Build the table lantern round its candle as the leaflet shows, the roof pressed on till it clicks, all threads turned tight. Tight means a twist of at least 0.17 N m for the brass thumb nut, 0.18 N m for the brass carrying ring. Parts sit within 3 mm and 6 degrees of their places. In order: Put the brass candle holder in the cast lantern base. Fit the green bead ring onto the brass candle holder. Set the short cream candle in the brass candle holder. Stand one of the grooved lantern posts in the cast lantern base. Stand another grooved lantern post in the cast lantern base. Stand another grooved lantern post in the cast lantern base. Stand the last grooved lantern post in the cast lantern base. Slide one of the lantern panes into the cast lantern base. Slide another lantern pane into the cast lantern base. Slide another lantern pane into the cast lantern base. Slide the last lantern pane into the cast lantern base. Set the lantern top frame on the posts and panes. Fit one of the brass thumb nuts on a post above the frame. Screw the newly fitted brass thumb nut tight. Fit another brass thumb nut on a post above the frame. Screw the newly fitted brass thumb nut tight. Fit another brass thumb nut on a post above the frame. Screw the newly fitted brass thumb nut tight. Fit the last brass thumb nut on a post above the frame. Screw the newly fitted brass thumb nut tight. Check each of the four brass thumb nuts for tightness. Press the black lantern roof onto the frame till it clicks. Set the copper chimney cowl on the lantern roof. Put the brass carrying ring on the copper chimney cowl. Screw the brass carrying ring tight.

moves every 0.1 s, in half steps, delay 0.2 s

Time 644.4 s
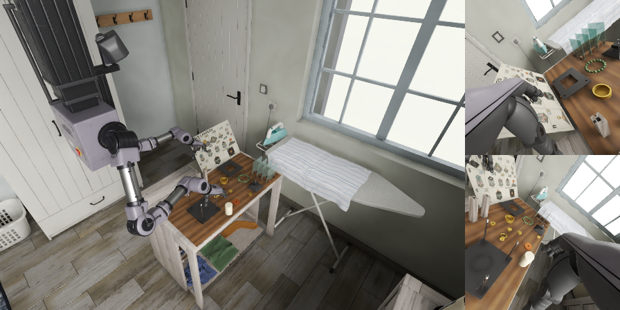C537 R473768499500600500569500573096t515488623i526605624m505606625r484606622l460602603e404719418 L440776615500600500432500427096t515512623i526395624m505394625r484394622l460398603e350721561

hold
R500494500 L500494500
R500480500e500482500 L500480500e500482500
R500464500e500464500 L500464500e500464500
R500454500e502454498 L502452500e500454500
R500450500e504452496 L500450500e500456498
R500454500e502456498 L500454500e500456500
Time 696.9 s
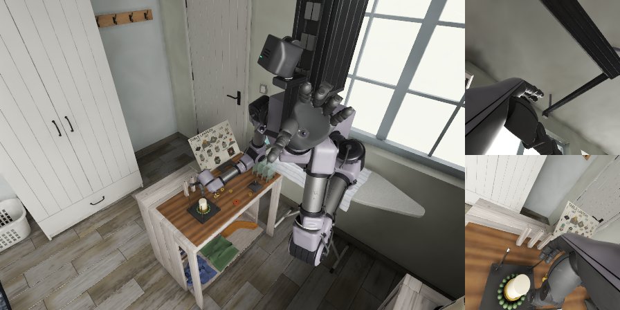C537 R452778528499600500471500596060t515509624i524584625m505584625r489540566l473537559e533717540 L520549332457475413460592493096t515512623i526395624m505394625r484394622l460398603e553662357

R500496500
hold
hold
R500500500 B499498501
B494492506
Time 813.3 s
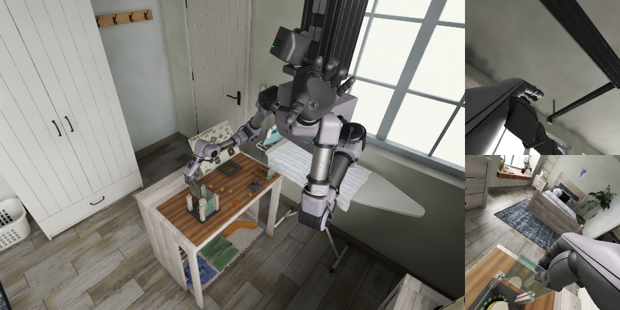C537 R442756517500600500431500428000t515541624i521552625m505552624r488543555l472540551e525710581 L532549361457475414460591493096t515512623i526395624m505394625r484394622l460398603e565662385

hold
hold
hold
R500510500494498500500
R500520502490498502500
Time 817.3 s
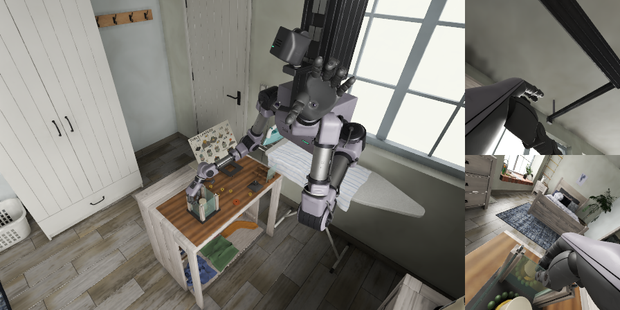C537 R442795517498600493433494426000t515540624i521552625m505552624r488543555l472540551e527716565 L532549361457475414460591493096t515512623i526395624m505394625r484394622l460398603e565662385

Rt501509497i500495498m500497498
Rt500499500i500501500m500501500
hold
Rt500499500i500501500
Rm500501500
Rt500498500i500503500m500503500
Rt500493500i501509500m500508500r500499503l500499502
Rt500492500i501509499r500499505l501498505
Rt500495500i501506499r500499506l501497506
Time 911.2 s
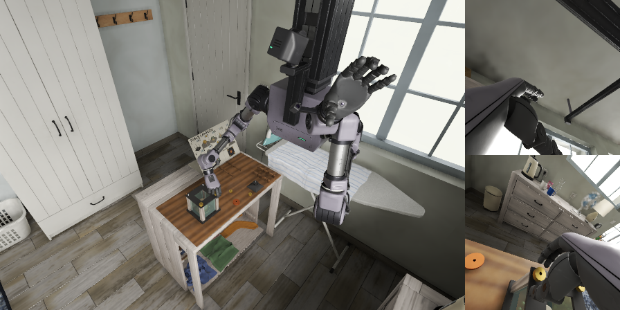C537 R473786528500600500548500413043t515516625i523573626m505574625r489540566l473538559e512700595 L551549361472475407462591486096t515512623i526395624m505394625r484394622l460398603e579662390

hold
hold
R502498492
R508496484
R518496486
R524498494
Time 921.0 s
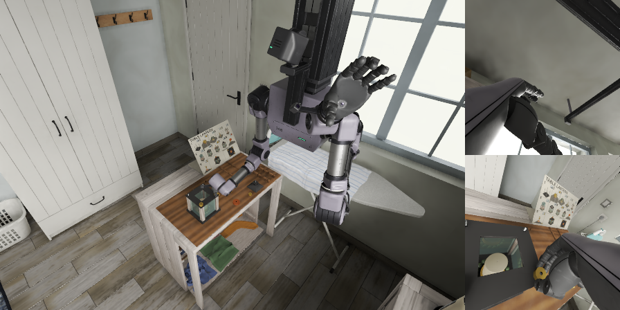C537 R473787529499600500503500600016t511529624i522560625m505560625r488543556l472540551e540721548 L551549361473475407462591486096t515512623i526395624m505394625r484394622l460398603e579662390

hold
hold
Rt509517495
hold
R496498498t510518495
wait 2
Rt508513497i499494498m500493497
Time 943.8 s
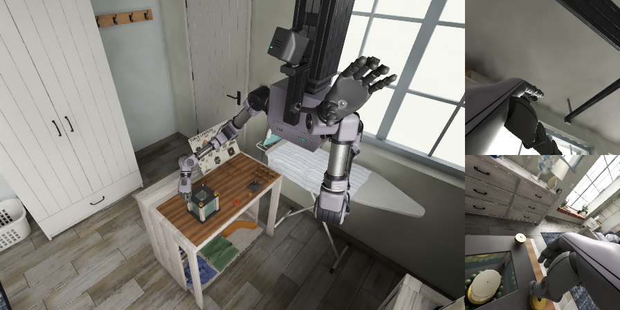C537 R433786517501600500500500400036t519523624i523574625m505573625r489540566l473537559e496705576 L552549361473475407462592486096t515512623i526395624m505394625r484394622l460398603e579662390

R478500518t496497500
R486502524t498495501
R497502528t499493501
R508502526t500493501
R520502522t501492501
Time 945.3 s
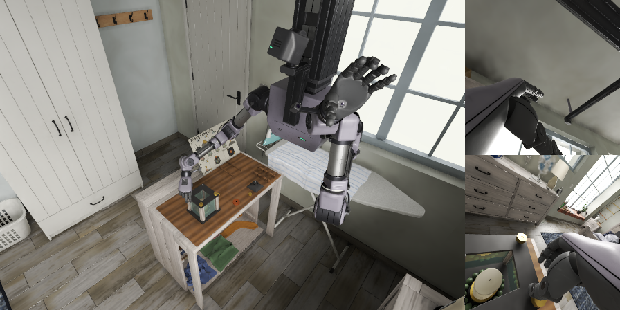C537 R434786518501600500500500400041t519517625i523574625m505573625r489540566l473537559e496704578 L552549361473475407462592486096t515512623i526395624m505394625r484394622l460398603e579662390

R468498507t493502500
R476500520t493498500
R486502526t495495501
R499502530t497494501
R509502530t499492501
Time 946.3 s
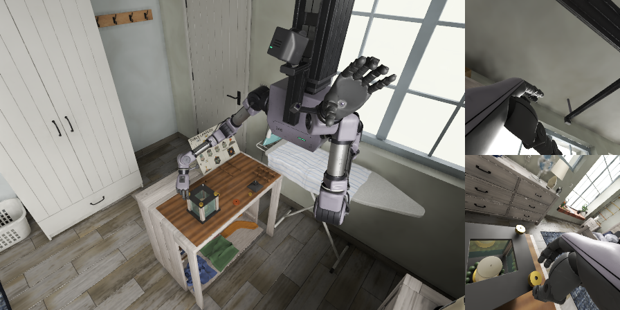C537 R430786525500600500501500400041t511517624i523574625m505573625r489540566l473537559e493702578 L551549361472475407462592486096t515512623i526395624m505394625r484394622l460398603e579662390

Rt501504499
hold
Rt500502500
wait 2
R500500502500498500500t500503500i500497500m500497500
R498500502i500499500m500499500
R498500500500498500500t500509498i500496499m500496499r500500498l500500499
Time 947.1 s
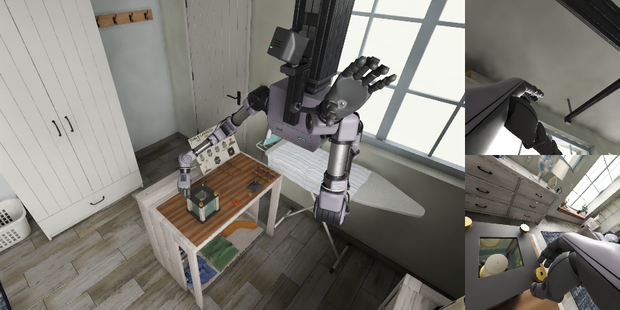C537 R431787527500600500501500400038t515520624i523574625m505573625r489540566l473537559e493701581 L551549361473475407462591486096t515512623i526395624m505394625r484394622l460398603e579662390

R500500500500494500500t500502500i500499500m500499500r500501500l500501500
R502500500500478500500t500504499i500498500m500498500r500500499
R500500500500460500500t501510498i500495500m500495499r500500498l500500498
R498500500500444500500t500498500i500501500m500501500r500500501l500499500
R500500500500440500500t500496501i500501500m500501500
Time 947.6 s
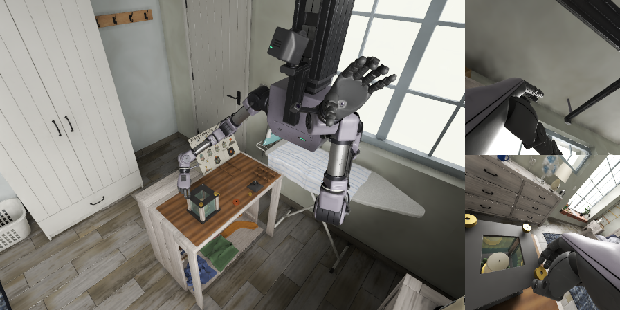C537 R431787528500600500508500400030t515525624i523570625m505570625r489540565l473538559e492701580 L551549361473475407462592486096t515512623i526395624m505394625r484394622l460398603e579662390

R500498498500458500500t499493501m500503501r500500502
Rt499497501
R502500502502498498500
hold
hold
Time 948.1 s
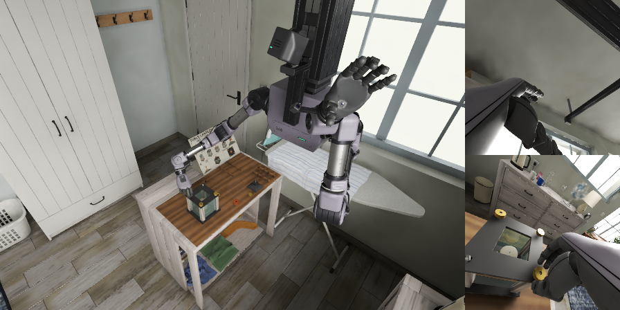C537 R431787527499600499544500410031t515524624i523570625m505570625r489540566l473537559e486702569 L551549361473475407462591486096t515512623i526395624m505394625r484394622l460398603e579662390

hold
Rt500503500m500499500
R500502500500502502500t500506500i500497500m500495500
hold
R500500502500502500500t500505500i500497500m500495500
Rt501500499i500497500m500495500
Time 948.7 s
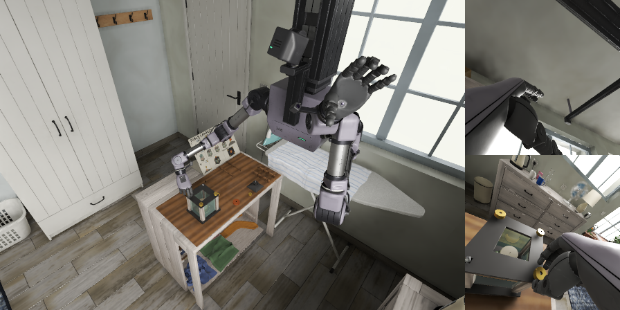C537 R431787527499600500544500410026t515527625i522569625m505567625r489540566l473537559e486702569 L551549361473475407462591486096t515512623i526395624m505394625r484394622l460398603e579662390

R500500500500508500500t501499499i500497500m500495500
R500502498500530500500i500497500m500495500
R500502500500556500500t500499500i500496500m500499500
R500500500500580500500m500501500
R500500502502596500500i500496500
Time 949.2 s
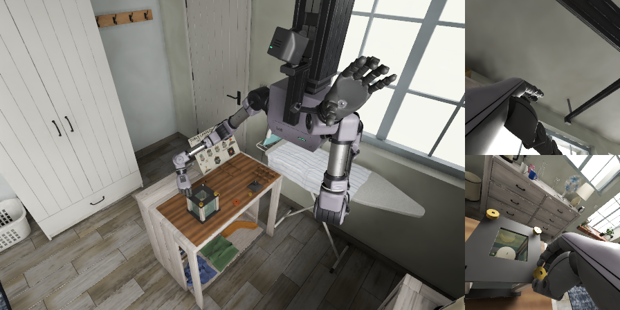C537 R431787527500600500529500404021t515527624i522564625m505562626r489540566l473537559e487702572 L551549361472475407462592486096t515512623i526395624m505394625r484394622l460398603e579662390

R500500500500598502500t500503500i500499500m500497499
R500500498498592504500t501510498i500496499m500493498r500500498l500501499
R500500498498588504500t501515496i499493497m500490496r500500497l500500497
R498500498498586502500t501515495
R498498498498586502500t501515496i499492498m500489496r500500497l500500498
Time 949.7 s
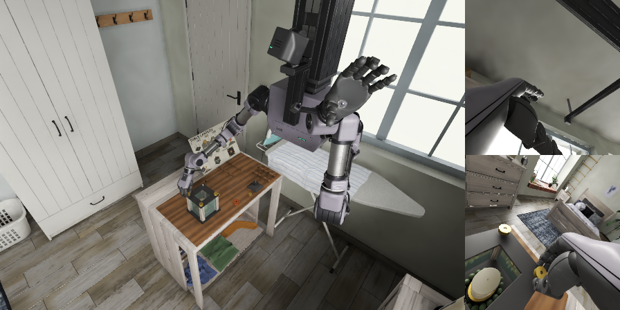C537 R431787527501600501449501414018t515529624i522562625m505562626r489540565l473538559e502703586 L552549361472475407462592486096t515512623i526395624m505394625r484394622l460398603e580662390

R498498500500590504500r500500497l500500498
R498498500502596504500l500500498
R498500500502602502500r500500497l500500498
R498500500502608502500
R498500500502612502500r500501497l500501498
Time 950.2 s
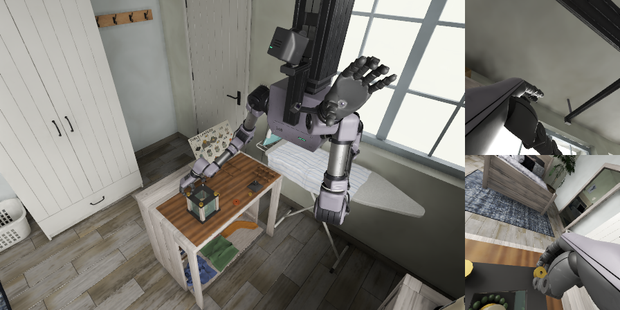C537 R431787527501600500402501478017t515529624i522561625m505561626r489540561l473537555e518712578 L552549361472475407462592486096t515512623i526395624m505394625r484394622l460398603e579662390

R498498500502614502500
R498498502502614502500
R498498502502614500500t502516495i500494498r500501498l500501499
R498498502502608500500
R500498500502602500500
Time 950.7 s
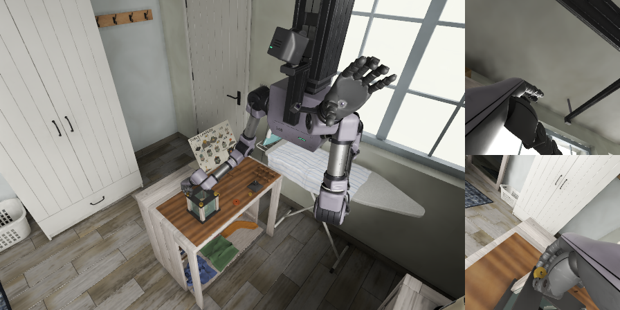C537 R430787527500600499429500571017t515529624i522560625m505560626r488541557l473538553e517719555 L552549361473475407462591486096t515512623i526395624m505394625r484394622l460398603e579662390

R500498500502578500500r500501499l500501499
R500498500502540500500
hold
Rt502513496i500496498m500491496
Rt501511497i500497499m500493497
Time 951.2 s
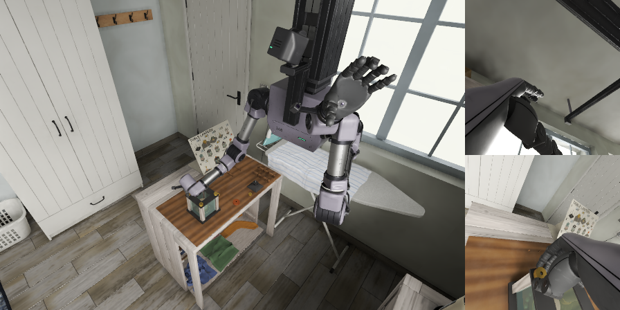C537 R430787528499600500487500599016t515529624i522560625m505560626r488543555l472540551e504716539 L551549361473475407462591486096t515512623i526395624m505394625r484394622l460398603e579662390

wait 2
Rt501506498i500498499m500496498
R498500500500498498500t500501500i500499500m500499500
Rt500499500i500501500m500501500
R498498500500492500500
R500500500500470502500t500499500i500501500m500501500
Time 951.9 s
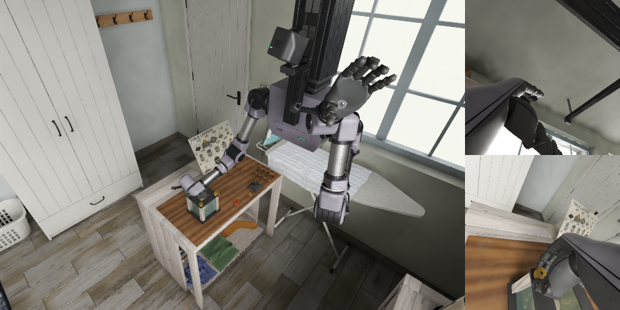C537 R430787528500600500486500599019t515528624i522561625m505561626r488543555l472540551e504716538 L551549361473475407462592486096t515512623i526395624m505394625r484394622l460398603e579662390

R500500498500444500500i500502500m500501500
R502502500500418500500t500496500i500505500m500504500
R500500500500398500500t500495500i501506500m500509499r500498504l500499504
R502500500500390500500t500496500i501506500r500497506
R502500498500388500500t500499500m500504499r500498508l500499505
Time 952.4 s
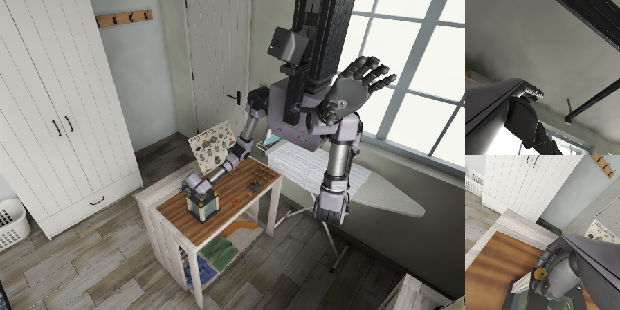C537 R430787527500600500443500582025t515525624i522565625m505565626r488543555l472540551e511718546 L551549361472475407462592486096t515512623i526395624m505394625r484394622l460398603e579662390

R502500500498386500500t500501500l500499504
R502500500498386500500m500499500r500500504l500499504
R502498500498390500500t500501500r500500503
R502498500498398500500
R500498502498402500500
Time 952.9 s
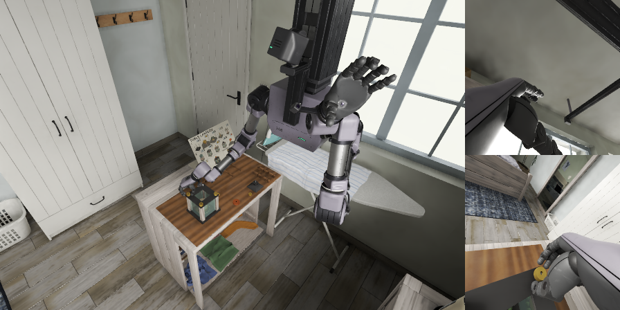C537 R431787527500600502400500494032t515523624i523570625m505570625r489540564l473538558e520716570 L551549361472475407462592486096t515512623i526395624m505394625r484394622l460398603e579662390

R500498502498408500500
R500500502498414498500
R500500502498414498500
R500498502498414498500
R500500502500410496500
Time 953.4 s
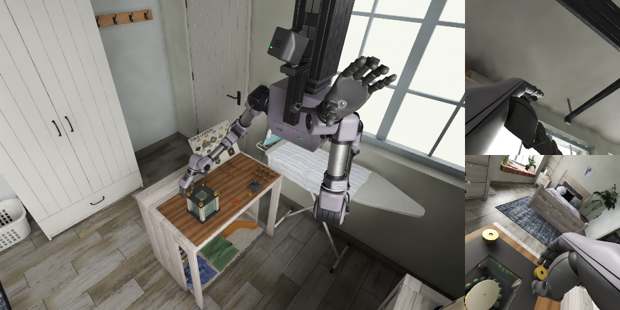C537 R431787527499600501439501421031t515524624i523570625m505570625r489540566l473538559e510706585 L552549361473475407462592486096t515512623i526395624m505394625r484394622l460398603e579662390

R500498500500402496500
R500498500498400496500
R504498502498402496500t500504499i500495499m500498499r500500499
R504498502498424496500t501508499i500496500m500496499r500500497l500500498
R502498498500460498500t501508499i500496500m500496499
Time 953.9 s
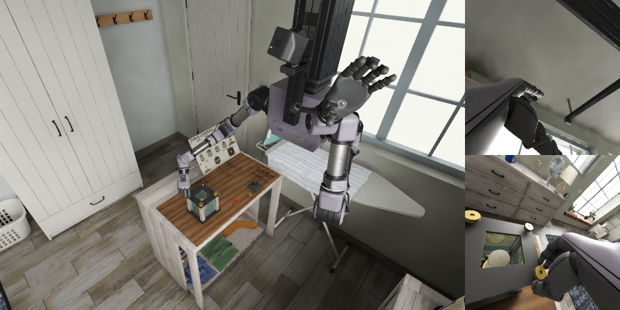C537 R431787528499600501519501402032t515524624i523571625m505570625r489540566l473538559e492701578 L551549361473475407462591486096t515512623i526395624m505394625r484394622l460398603e579662390

R502500500502488498500t500497501i500501501m500502501r500500501l500500501
R502500500t499495501i500502500m500503501
R500500498500500498500t500494501
Rt500497500
Rt500499500
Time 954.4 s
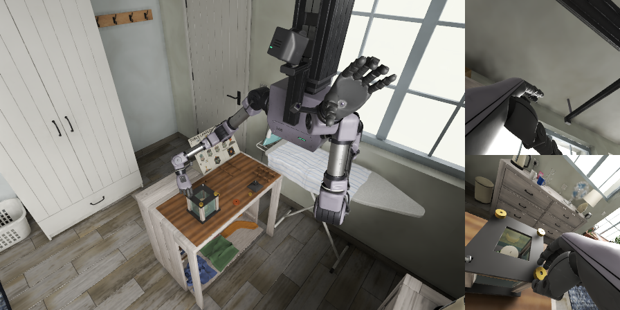C537 R431787527500600500544500410030t515525624i522569625m505569625r489540566l473538559e486702569 L551549361473475407462591486096t515512623i526395624m505394625r484394622l460398603e579662390

Rt500505500i500497500m500497500
R500498500500502500500i500496500m500495500
Rt500505500i500496500m500495500
R500500502500502500500t500505500i500496500m500495500
R500500500500502500500t500501500i500496500m500495500
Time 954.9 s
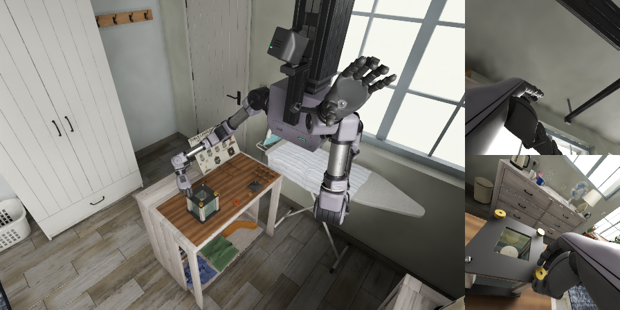C537 R431787527500600500544500410025t515527625i522567625m505566625r489540566l473538560e486702569 L551549361473475407462592486096t515512623i526395624m505394625r484394622l460398603e579662390

R500500500500502500500i500496500m500495500
R500500500500514500500t500499500i500496500m500495500
R500500500500540500500m500500499
R500500502500568500500t501509498i500498499m500498499l500500499
R500502502500590500500t502516496i500496498m500495497r500500497l500500497
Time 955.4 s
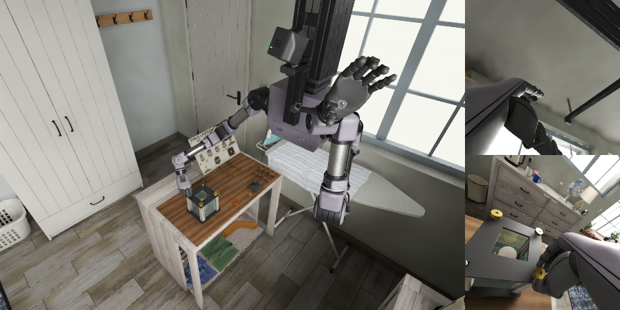C537 R431787527500600500536500407020t515526625i522562625m505561626r489540566l473538560e486702570 L551549361473475407462591486096t515512623i526395624m505394625r484394622l460398603e579662390

R500502500500598502500t502520494i499493497m500491496
R500500500500598502500t501517495m500490496r500500497
R498500498498590502500r500500497l500500498
R498500498498586502500l500500498
R498498498500586504500r500500497l500500498
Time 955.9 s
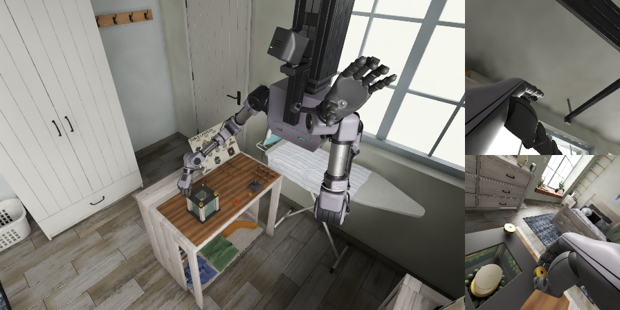C537 R431787527501600501458501409016t515530624i522562625m505562625r489540563l473538557e500702586 L552549361472475407462592486096t515512623i526395624m505394625r484394622l460398603e580662390

R498498498500588502500r500500497l500500498
R498498498500594502500
R496500500502600502500r500501497l500501498
R496500500502606502500
R496498500502612502500
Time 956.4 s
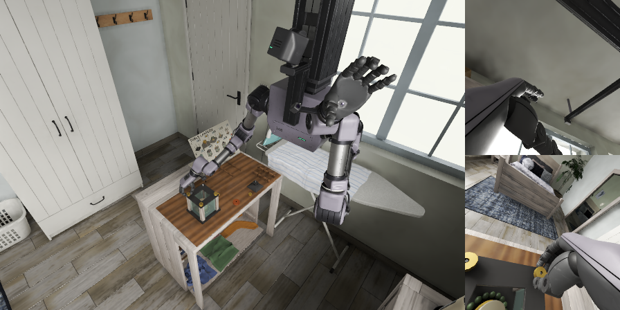C537 R431787527501600499405501468016t514530624i522561625m505562625r489540558l473538554e516711580 L551549361472475407462592486096t515512623i526395624m505394625r484394622l460398603e579662390

R496498502502614502500r500501499l500501498
R498498502504614502500
R498498502504614500500
R498498502504612500500
R500498502502608500500
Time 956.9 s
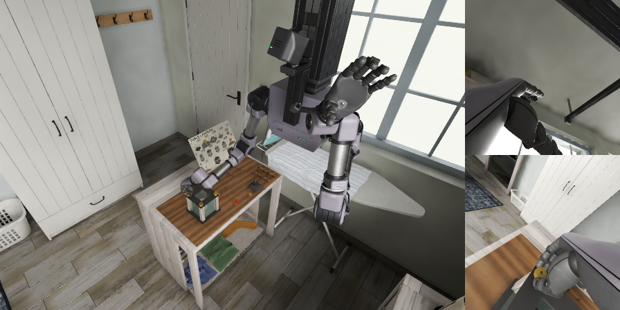C537 R430787527500600499422501563016t514530624i522561624m505562626r488542556l472539551e518718558 L552549361473475407462591486096t515512623i526395624m505394625r484394622l460398603e579662390

R500498502502592500500t505517495i500495499r500501500l500501500
R502498502502560498500
R502498502502524498500
Rt507516495m500488495
hold
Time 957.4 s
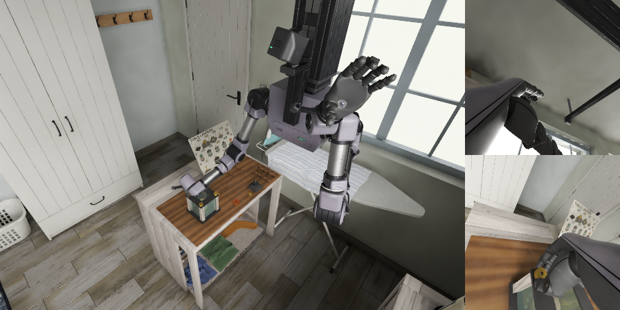C537 R430787527500600499486500599016t512530624i522560625m505562626r488543556l472540551e504716539 L551549361473475407462591486096t515512623i526395624m505394625r484394622l460398603e579662390

hold
Rt504510498i500497499m500494498
Rt500501500i500499500m500499500
Rt499500500i500501500m500501500
Rt500500499m500501500
Rt500500499i500501500m500501500
Rt501500500i500501500m500502500
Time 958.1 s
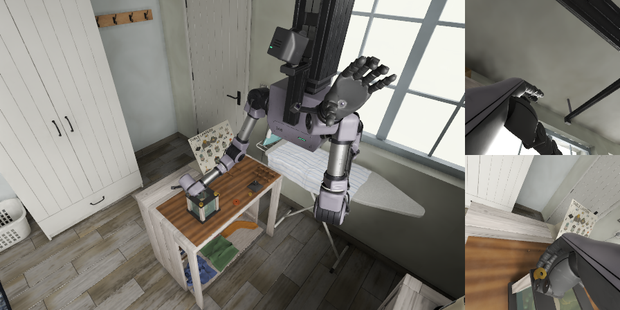C537 R430787528500600500487500599019t511528625i522561625m505563626r488543556l472540551e504716539 L551549361473475407462591486096t515512623i526395624m505394625r484394622l460398603e579662390

Rt500496500i500505500m500505500
Rt502493500i501510500m500508499r500498504l500498504
Rt503493500i501510500m500507499r500499505l501497505
Rt503497500i501506500r500499505l501498506
Rr500499505l500499505
Rr500499505
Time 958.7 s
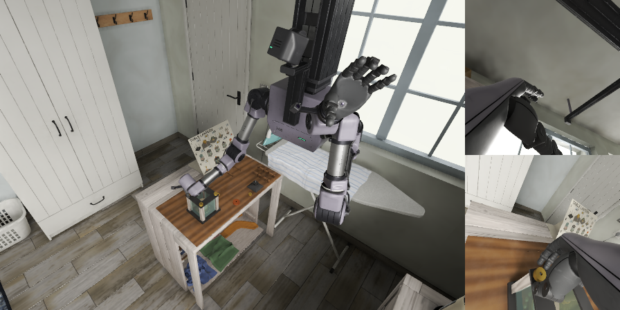C537 R430787528500600500487500599034t513521624i523570625m505570625r488542559l473538554e504716539 L551549361473475407462592486096t515512623i526395624m505394625r484394622l460398603e579662390

Rr500499504
Rl500500501
hold
hold
R500494500
R500482500
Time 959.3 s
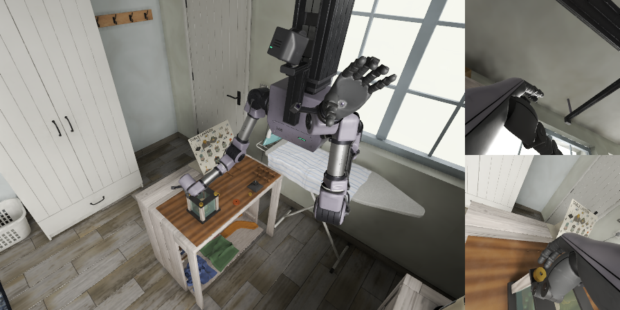C537 R430787528500600500487500599036t515521624i523572625m505572625r489540566l473538559e504716539 L551549361473475407462592486096t515512623i526395624m505394625r484394622l460398603e579662390

R500462500
R498442500
R498438500
R500450500
R500470500
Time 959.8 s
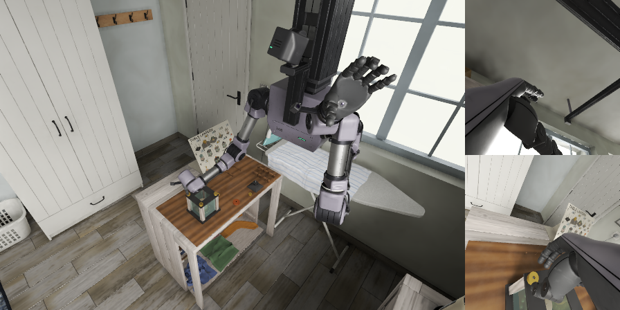C537 R430777528500600500487500599036t515521624i523572625m505572625r489540566l473538559e505716541 L551549361472475407462592486096t515512623i526395624m505394625r484394622l460398603e579662390

R500486500
hold
hold
hold
B499508490
B499521474
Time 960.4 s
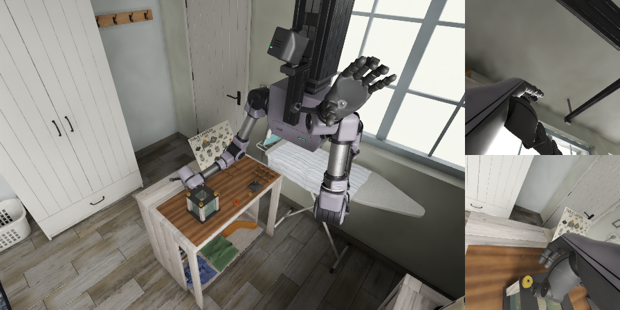C537 R430772528500600500487500599036t515521624i523572625m505572625r489540566l473538559e504716543 L551549361473475407462592486096t515512623i526395624m505394625r484394622l460398603e579662390

B498535457
B498542449
B498540452
B498529464
B499514483
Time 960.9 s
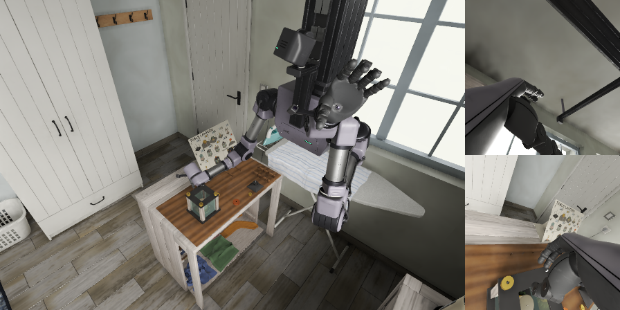C537 R442772535500600500498500600036t515521624i523572625m505572625r489540566l473538559e517716543 L545549357463475411461591490096t515512623i526395624m505394625r484394622l460398603e576662383

hold
hold
hold
hold
hold
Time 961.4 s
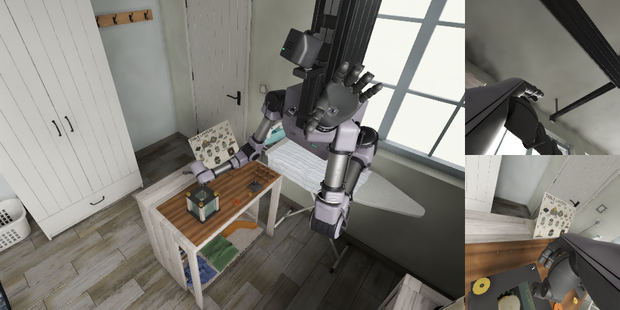C537 R450772539500600500504500600036t515521624i523572625m505572625r489540566l473538559e526716542 L541549354457475413460591493096t515512623i526395624m505394625r484394622l460398603e573662378

R512506504500496500500
R528512507500490500500
R554526515500480500500
R574536521500472500500
R599546530500466500500
